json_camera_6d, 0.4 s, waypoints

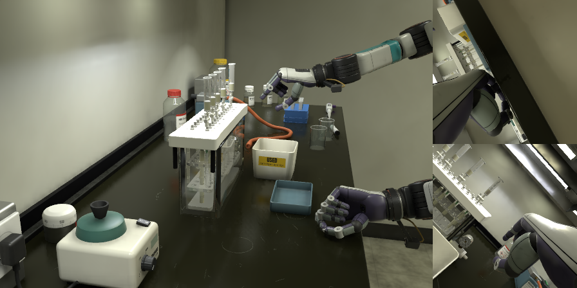R 156 -122 1283, -59 72 37, -80 -58 -16, 20, tips 15 20 122, 15 75 123, 6 36 87, -9 31 78, -18 32 70. L 207 171 898, -82 39 -43, 54 25 -81, 0, tips 18 -39 104, 20 -54 103, 7 -33 73, -8 -29 66, -17 -31 59. Camera 441, 1 -96 -29
{"right": {"position": [0.156, -0.122, 1.283], "rotation": [-0.100, 0.395, -0.913, -0.802, -0.575, -0.161], "gripper": 0.020, "thumb": [0.015, 0.020, 0.122], "index": [0.015, 0.075, 0.123], "middle": [0.006, 0.036, 0.087], "ring": [-0.009, 0.031, 0.078], "little": [-0.018, 0.032, 0.070]}, "left": {"position": [0.207, 0.171, 0.898], "rotation": [0.210, 0.886, 0.413, 0.539, 0.247, -0.805], "gripper": 0.000, "thumb": [0.018, -0.039, 0.104], "index": [0.020, -0.054, 0.103], "middle": [0.007, -0.033, 0.073], "ring": [-0.008, -0.029, 0.066], "little": [-0.017, -0.031, 0.059]}}

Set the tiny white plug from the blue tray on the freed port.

{"right": {"position": [0.156, -0.122, 1.283], "rotation": [-0.102, 0.396, -0.913, -0.806, -0.570, -0.157], "gripper": 0.020, "thumb": [0.015, 0.020, 0.122], "index": [0.015, 0.076, 0.123], "middle": [0.006, 0.036, 0.087], "ring": [-0.009, 0.031, 0.078], "little": [-0.018, 0.033, 0.070]}, "left": {"position": [0.207, 0.178, 0.897], "rotation": [0.170, 0.902, 0.396, 0.531, 0.255, -0.808], "gripper": 0.000, "thumb": [0.018, -0.039, 0.104], "index": [0.020, -0.054, 0.103], "middle": [0.006, -0.032, 0.073], "ring": [-0.008, -0.029, 0.066], "little": [-0.016, -0.031, 0.060]}}
